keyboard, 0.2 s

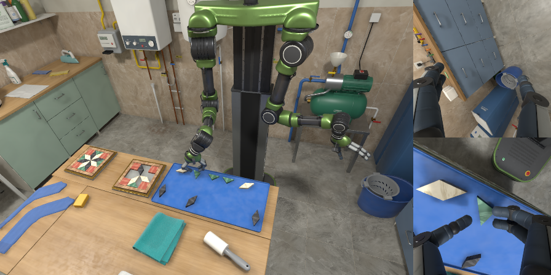R -153 989 875, -1 100 0, 98 1 20, 31, tips 0 -25 129, 12 24 131, -12 24 131. L 687 922 849, 59 71 -38, -39 66 64, 126, tips 0 75 145, 12 -74 147, -12 -74 147. Base. Camera 1874, -6 65 76, 100 9 0

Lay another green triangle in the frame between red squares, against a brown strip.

R> d2 f6
